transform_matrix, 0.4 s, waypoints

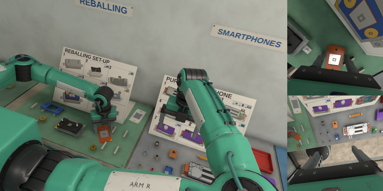R 417 -489 256, 0 0 -100, 0 -100 0, 110. L 502 -153 14, 0 1 -100, 61 -79 -1, 64. Base. Camera -125 -486 793, 76 19 -61, 32 -94 11
right matrix: 1.000 0.000 -0.002 0.417 0.000 -1.000 0.002 -0.489 -0.002 -0.002 -1.000 0.256; gripper: 0.110
left matrix: 0.792 0.610 -0.002 0.502 0.610 -0.792 0.005 -0.153 0.002 -0.006 -1.000 0.014; gripper: 0.064
base: 0.000 0.000 0.000

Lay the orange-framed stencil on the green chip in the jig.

right matrix: 1.000 0.000 -0.001 0.417 0.000 -1.000 0.001 -0.489 -0.001 -0.001 -1.000 0.256
left matrix: 0.792 0.611 -0.001 0.503 0.611 -0.792 0.006 -0.153 0.002 -0.005 -1.000 0.012
